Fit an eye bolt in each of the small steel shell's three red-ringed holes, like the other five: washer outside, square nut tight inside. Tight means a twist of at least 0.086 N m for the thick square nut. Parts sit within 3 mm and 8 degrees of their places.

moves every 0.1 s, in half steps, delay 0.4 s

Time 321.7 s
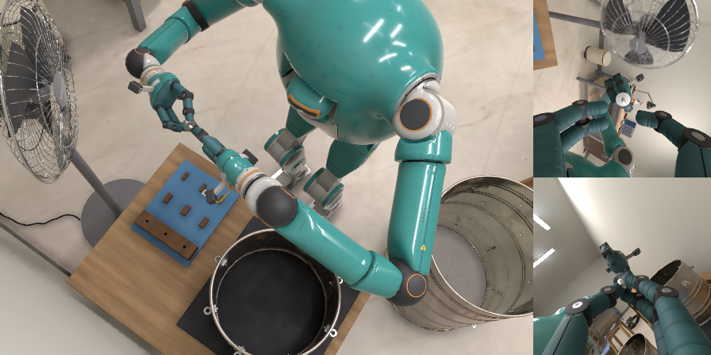C569 R468735370554470422455569443000t500496645i512508647m488503645e462784479 L477730360438533572461408508030t500524630i512477630m488477631e576740290

R478490496503500488500 L496570500486472460500t500497498i500504499m500504498e462464500
R476488496503502486500 L496568500486470460500t500500499i500501500m500501500
R475488493503502486500 L498568500486470460500t500496499i500503499m500502499
R473488493504502484500 L498568500486470460500t500499501i500499501m500498501
R469486493504502484500 L496568500486470460500
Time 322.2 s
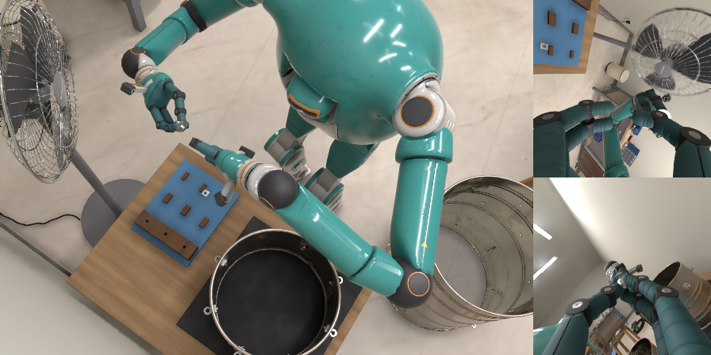C569 R464733369552468421460573444000t500496645i512508647m488503645e461783478 L477744360437555555437423505022t500521630i512482630m488482631e574731288

R469486493504502484500 L494570499486470460500
R471486493504500484500 L494570499486470460500i500499500
R473488493504500484500 L494570499486470460500
R474488495504502484500 L494570499486470460500
R476488496503502486500 L496570500486470460500
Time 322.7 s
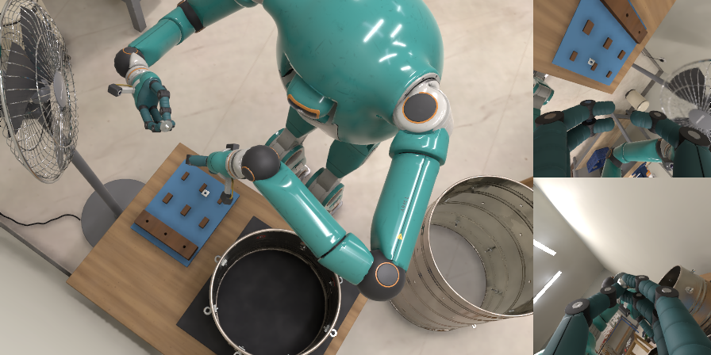C569 R457730368546464419470579447000t500496645i512508647m488503645e459782477 L476763359451582530413451493018t500519629i512483631m488483630e559727291

R478490496503500488500 L496570500486472460500
R480492496503500490500 L494570499486472462500
R484494496503502492500 L494562499487474467500
R488494497503502492500 L496554500489478471500
R490496497 L498540500492484479500
